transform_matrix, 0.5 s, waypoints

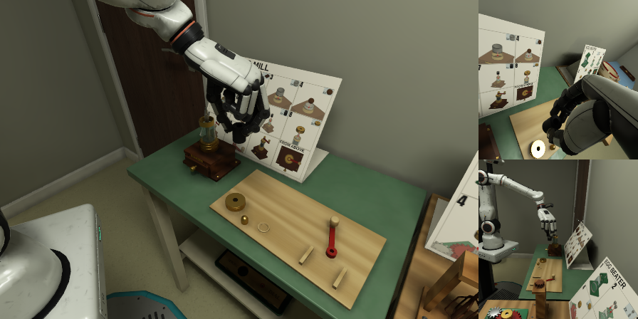R 541 98 218, 1 -1 -100, 85 -53 2, 22, tips 22 45 176, 34 90 178, 9 87 177, -15 61 80, -31 59 72. Base. Camera 330 -362 513, 33 72 -61, 90 -43 -2
matrix: 0.533 0.846 0.014 0.541 0.846 -0.533 -0.013 0.098 -0.004 0.019 -1.000 0.218; gripper: 0.022; thumb: 0.022 0.045 0.176; index: 0.034 0.090 0.178; middle: 0.009 0.087 0.177; ring: -0.015 0.061 0.080; little: -0.031 0.059 0.072
base: 0.000 0.000 0.000

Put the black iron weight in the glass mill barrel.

matrix: 0.428 0.904 0.006 0.519 0.904 -0.428 -0.004 0.222 -0.001 0.007 -1.000 0.256; gripper: 0.007; thumb: 0.024 0.068 0.168; index: 0.032 0.077 0.174; middle: 0.009 0.077 0.173; ring: -0.015 0.061 0.079; little: -0.030 0.059 0.073
